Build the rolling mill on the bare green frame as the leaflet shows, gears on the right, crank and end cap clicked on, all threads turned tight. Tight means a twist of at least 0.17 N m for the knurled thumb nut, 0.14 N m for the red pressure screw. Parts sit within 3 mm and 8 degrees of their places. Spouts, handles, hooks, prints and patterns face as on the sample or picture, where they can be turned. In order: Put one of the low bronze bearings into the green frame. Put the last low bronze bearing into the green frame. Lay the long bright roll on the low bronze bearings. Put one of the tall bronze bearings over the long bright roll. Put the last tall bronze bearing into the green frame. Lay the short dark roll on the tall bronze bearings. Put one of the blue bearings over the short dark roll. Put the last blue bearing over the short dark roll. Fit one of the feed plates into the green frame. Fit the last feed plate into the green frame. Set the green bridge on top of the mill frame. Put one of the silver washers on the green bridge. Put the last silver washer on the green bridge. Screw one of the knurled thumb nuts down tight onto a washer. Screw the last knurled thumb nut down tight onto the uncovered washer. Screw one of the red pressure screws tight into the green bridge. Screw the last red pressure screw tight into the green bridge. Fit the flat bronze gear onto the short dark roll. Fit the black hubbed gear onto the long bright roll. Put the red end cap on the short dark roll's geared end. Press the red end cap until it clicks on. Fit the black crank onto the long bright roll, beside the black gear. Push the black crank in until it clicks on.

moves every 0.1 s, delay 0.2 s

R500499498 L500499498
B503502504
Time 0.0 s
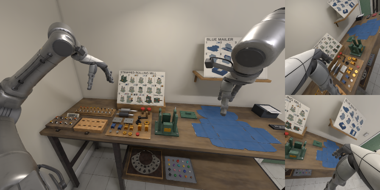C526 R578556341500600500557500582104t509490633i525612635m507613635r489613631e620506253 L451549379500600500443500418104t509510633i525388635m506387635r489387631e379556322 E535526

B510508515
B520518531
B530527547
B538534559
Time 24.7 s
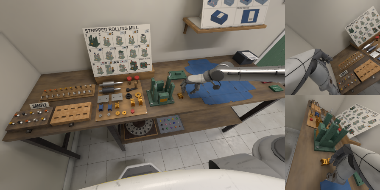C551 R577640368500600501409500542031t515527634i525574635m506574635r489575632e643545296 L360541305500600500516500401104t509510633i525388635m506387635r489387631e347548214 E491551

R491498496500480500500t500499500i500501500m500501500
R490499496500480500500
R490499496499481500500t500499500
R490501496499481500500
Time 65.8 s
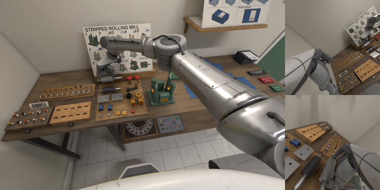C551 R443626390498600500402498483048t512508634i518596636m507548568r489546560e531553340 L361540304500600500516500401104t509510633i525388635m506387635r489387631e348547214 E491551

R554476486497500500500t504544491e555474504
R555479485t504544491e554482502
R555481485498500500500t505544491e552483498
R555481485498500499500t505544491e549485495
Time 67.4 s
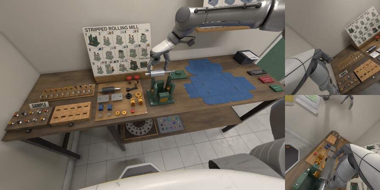C551 R525596369500600492401498483048t512508634i518596636m507548568r489546560e613523325 L360540304500600500516500401104t509510633i525388635m506387635r489387631e347547214 E491551

R503508499t506544490i502455491e497505504
R500502499t506544490e496502504
Rt506544490
Rt506544491
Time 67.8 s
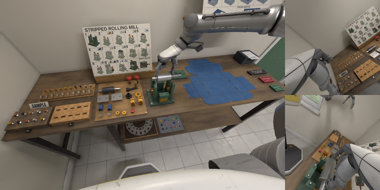C551 R532602367499600490401498483048t512508634i518596636m507548568r489546560e617525322 L360540305500600500516500401104t509510633i525388635m506387635r489387631e347547214 E491551

Rt506544491
Rt506544490
R501500500t506544490
R501508499500500499500t506544490
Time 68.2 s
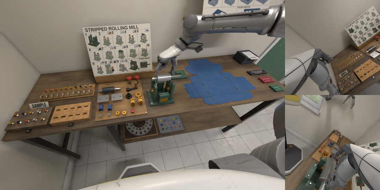C551 R532602367500600490401498483048t512508634i518596636m507548568r489546560e617526322 L360540304500600500516500401104t509510633i525388635m506387635r489387631e347547214 E491551

R502518499t506544490
R502528498500501499500t506544490
R502532498t506544490e496516507
R502531498t506544490e495515507
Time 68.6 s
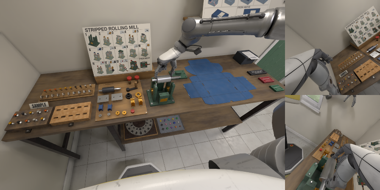C551 R532606367501600490401499483048t512508634i518596636m507548568r489546560e616528323 L360540304500600500516500401104t509510633i525388635m506387635r489387631e347547214 E491551

R502524499501501500500t506544490e495511506
R501516499t507544490e497510504
R501509499t507544490e497508504
R501507499t507544490e497505503
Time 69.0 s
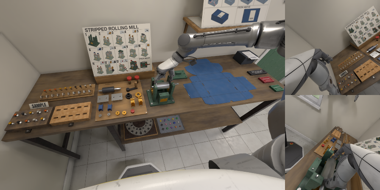C551 R533620367501599490401499484048t512508634i518596636m507548568r489546560e615534325 L360540304500600500516500401104t509510633i525388635m506387635r489387631e347547214 E491551

R501507499t507544490e496506504
R501506499t507544491e496506504
R500503499t507544490e497505503
Rt507544490e498503502
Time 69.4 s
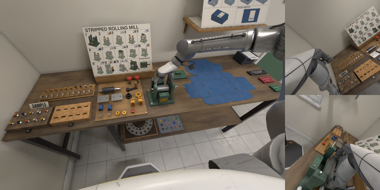C551 R533625367501600490401499485048t512508634i518596636m507548568r489546560e615536326 L360540304500600500516500401104t509510633i525388635m506387635r489387631e347547214 E491551

hold
hold
hold
R501500499t503525497i500474498
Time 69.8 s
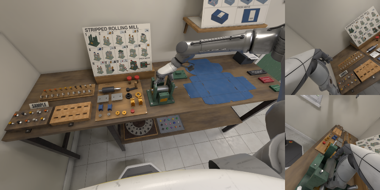C551 R533627367501600491401499485048t512508634i518596636m507548568r489546560e615537327 L360540304500600500516500401104t509510633i525388635m506387635r489387631e347547214 E491551

Rt500502500i500498500
Rt500499500i500501500
hold
Ri500501500
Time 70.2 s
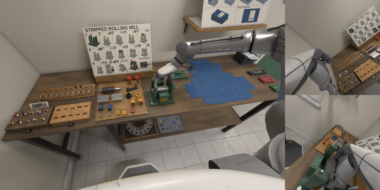C551 R533627367501600491401499485049t511507634i517597636m507548568r489546560e615538327 L360540305500600500516500401104t509510633i525388635m506387635r489387631e347547214 E491551

Rt500501500
Rt499496500i500504501
Rt499493499i500507500m500499505r500498505
Rt499492499m500498508r500497507
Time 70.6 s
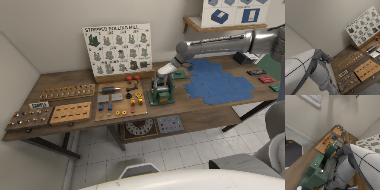C551 R533627367501600491401500485052t511506634i517599636m507548568r489546560e615538327 L360540305500600500516500401104t509510633i525388635m506387635r489387631e347547214 E491551

Ri499501499m500498508r500498507
R501499499i499498500m500500506r500500506
Rt500499500i499497500m500501504r500500504
Ri500497500
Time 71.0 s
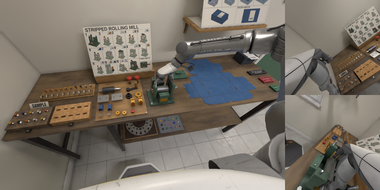C551 R533627367501600491401500485061t510499633i517605636m507546576r489543567e615538327 L360540305500600500516500401104t509510633i525388635m506387635r489387631e348547214 E491551

Rt500501501
Ri500498500m500500501
Rt500502500i500499500
R500496499
R500489499t500502500
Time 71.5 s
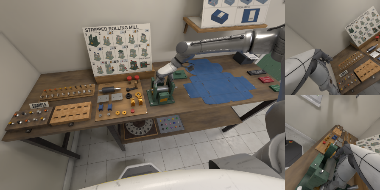C551 R533627367501600491401499485059t510499634i516601636m507547580r489543571e615538327 L360540305500600500516500401104t509510633i525388635m506387635r489387631e347547214 E491551

R501481499e499488499
R501473499t500501500
R501468499t500501500
R501467499
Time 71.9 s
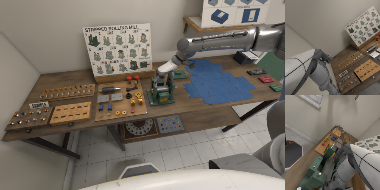C551 R533622367501600491401499485056t510501634i516601636m507547580r489543571e615535326 L360540305500600500516500401104t509510633i525388635m506387635r489387631e347547214 E491551

R501471499
R501477500
R501485499
R501492499
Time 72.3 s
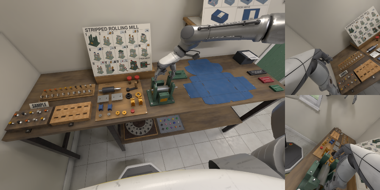C551 R533609367501600491401500485056t511502634i516601636m507547580r489543571e617529324 L360540305500600500516500401104t509510633i525388635m506387635r489387631e347547214 E491551

hold
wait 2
Rt500499500i500501500
Rt500497500i502503500m499500510
Rt499493500i505507500m498510532
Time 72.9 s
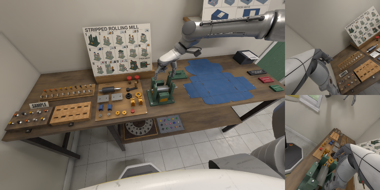C551 R533607367501600491401499485056t511502634i516601636m507547580r489543571e617528323 L360540305500600500516500401104t509510633i525388635m506387635r489387631e347547214 E491551

Rt499491500i507509500m499540549
Rt499492499i507508499m500556541
Rm502545520
Rm502528503
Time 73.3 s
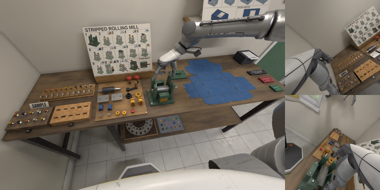C551 R533607367501600491401500485067t510496634i520606636m506551605r489543571e617528323 L360540305500600500516500401104t509510633i525388635m506387635r489387631e347547214 E491551

Rm501514499
hold
R500496499t501505501i500501500m500494500
R499488498t501509501i500497499m500489500e497494501
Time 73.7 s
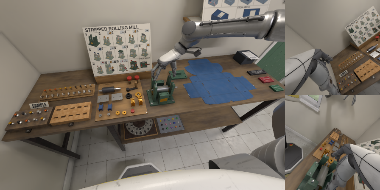C551 R533607367501600490401500485103t509490633i525609636m507610635r489543571e617528323 L360540305500600500516500401104t509510633i525388635m506387635r489387631e347547214 E491551

R491482495502500500500t502511500i500494499m500488500e496489500
R477483489504500501500t502511500i500492499m500490500e493488502
R462491483506500501500t502510500i500491500m500490500e486488507
R453501480508500501500t502510500i500490500m500489500e479488512
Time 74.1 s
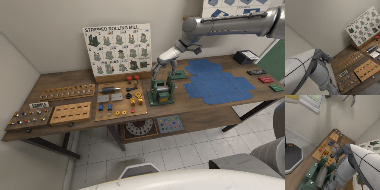C551 R531603366501600491401500485087t510499634i525604636m507601635r489543571e617525323 L360540305500600500516500401104t509510633i525388635m506387635r489387631e347547214 E491551

R449509479509500501500t502510500i500490500m500489500e473489515
R449513479509500502500t502510500i500490500m500489500e467488517
R451518479509500502500t502510500i500490500m500489500e462488518
R454525480509500502500t502509500i500489500m500490500e461494519
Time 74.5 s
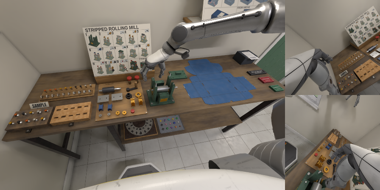C551 R514603360500600501401501485061t512512634i525592635m507588635r489543571e609520327 L360540305500600500516500401104t509510633i525388635m506387635r489387631e348547215 E491551

R460534481507500502500t501509500i500489500m500495500e466516521
R467542483505500502500t500502500i500495500m500497500e481544521
R477547488504500502500t500502500i500496500e492564518
R486549493504500502500e496565513
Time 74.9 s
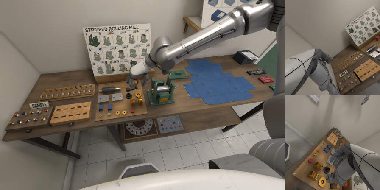C551 R495612353500599512401501485037t514524634i525578636m507575635r489543571e594518334 L360540305500600500516500401104t509510633i525388635m506387635r489387631e348547215 E491551

R493543496t501514497i500492498m500493498r500500499e498555507
R497533497t500501500i500499500m500499500r500500501e500539504
R500520498t500504500i500497500m500498500r500500501
R501508500t499495502i500503501m500503501
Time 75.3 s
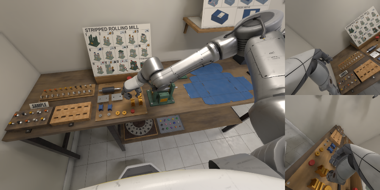C551 R487631350498599517401501485028t515529633i525573635m507573635r489543571e591541340 L360540305500600500516500401104t509510633i525388635m506387635r489387631e348547214 E491551

hold
hold
Rt500499500
R501501499
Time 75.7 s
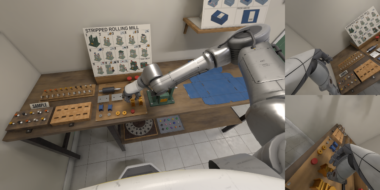C551 R487637350498599517401500485029t515528635i525573635m507573635r489543572e591548340 L360541305500600500516500401104t509510633i525388635m506387635r489387631e348548214 E491551

R501506499
R501510499
R501511499
R501510500t500502500
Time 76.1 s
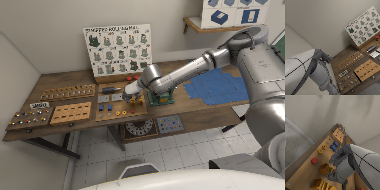C551 R487639350498599517401500485030t515528634i525574635m507573635r489543572e591549340 L360541305500600500516500401104t509510633i525388635m506387635r489387631e348548214 E491551

R501508500t501508498i500496499m500497499r500500499
R501506499t500502500i500499500m500499500r500500499
Rt500504499i500498500m500498500
Rt501513497i500495499m500495499r500500498
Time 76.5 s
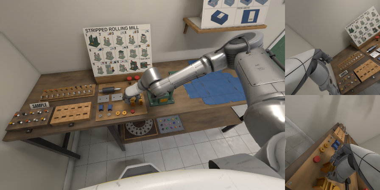C551 R487643350498599517401500485024t515531634i525572635m507572635r489543571e591553340 L360541305500600500516500401104t509510633i525388635m506387635r489387631e348548214 E491551

Rt500499500i500499500m500499500r500500501
hold
Rt500506498i499496499m500496499r500501500
Rt502519494i499491497m500491496r500500497
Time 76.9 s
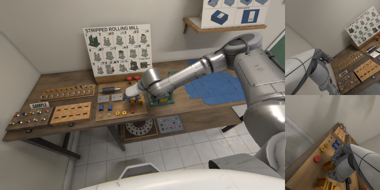C551 R487643350498599517401500485022t516533634i525571635m507570635r489543571e591554340 L360541305500600500516500401104t509510633i525388635m506387635r489387631e348548214 E491551

Rt503526491i499487496m499488495
Rt502524491r500500497
Rt502524491r500500497
Rt502524491r500500497
